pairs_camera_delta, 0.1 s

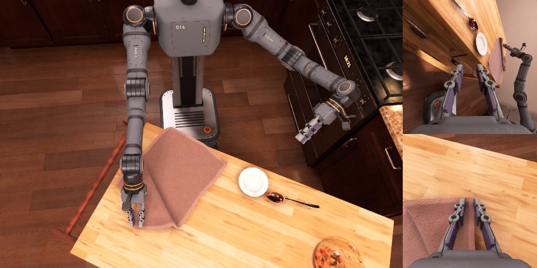R -230 309 967, -3 92 39, -100 -5 5, 18. L 388 13 1048, -64 73 25, -60 -27 -75, 30. Camera 1948, 3 -44 -90

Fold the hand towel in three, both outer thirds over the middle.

R: position x=-1 y=+1 z=+3 rotation rx=+0.4 ry=-0.2 rz=+0.1 grip=-18 | L: position x=+0 y=+0 z=+0
